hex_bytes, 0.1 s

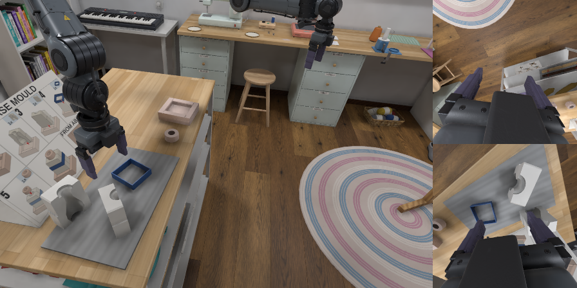R -263 505 493, 0 100 0, -51 0 -86, 94. L 427 435 1046, 0 100 0, -63 0 -78, 94. Base. Camera 1526, 3 66 75, 100 -5 0

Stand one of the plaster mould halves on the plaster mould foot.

7259108308008037E1000800800800800800800000800800800
